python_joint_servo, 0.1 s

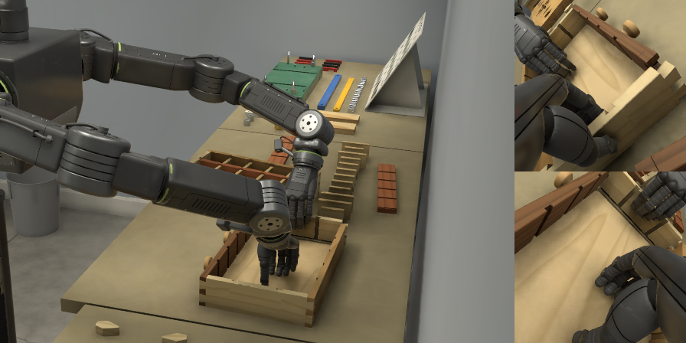R joints 89 25 -112 61 -47 52 112, 596 -92 24, 0 -6 -100, 5 100 -6, 50, tips 13 8 105, 17 71 105, 3 71 105, -10 71 102, -23 73 92. L joints 80 28 -91 57 122 -67 -78, 595 121 38, 1 0 -100, 11 99 0, 6, tips 12 -29 104, 19 -48 105, 4 -48 105, -11 -47 102, -22 -47 91. Torso joints 722. Base. Camera 830 -1276 720, -20 90 -38, 97 24 4
right.servo_j([1.548, 0.428, -1.957, 1.069, -0.818, 0.910, 1.947])
right.gripper.move(0.050)
right.move_thumb(0.013, 0.008, 0.105)
right.move_index(0.017, 0.071, 0.105)
right.move_middle(0.003, 0.071, 0.105)
right.move_ring(-0.010, 0.071, 0.102)
right.move_little(-0.023, 0.073, 0.092)
left.servo_j([1.388, 0.497, -1.592, 0.998, 2.133, -1.174, -1.362])
left.gripper.move(0.006)
left.move_thumb(0.012, -0.029, 0.104)
left.move_index(0.019, -0.048, 0.105)
left.move_middle(0.004, -0.048, 0.105)
left.move_ring(-0.011, -0.047, 0.102)
left.move_little(-0.022, -0.047, 0.091)
torso.move(0.722)
base.move(0.000, 0.000, 0.000)

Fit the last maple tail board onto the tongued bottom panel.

right.servo_j([1.542, 0.418, -1.966, 1.058, -0.825, 0.912, 1.950])
right.gripper.move(0.052)
right.move_index(0.017, 0.076, 0.105)
right.move_middle(0.003, 0.070, 0.106)
right.move_ring(-0.010, 0.072, 0.102)
left.servo_j([1.387, 0.494, -1.595, 1.013, 2.123, -1.148, -1.331])
left.gripper.move(0.000)
left.move_thumb(0.015, -0.069, 0.080)
left.move_index(0.015, -0.024, 0.092)
left.move_middle(0.004, -0.036, 0.100)
left.move_ring(-0.010, -0.043, 0.100)
base.move(0.000, 0.000, 0.001)
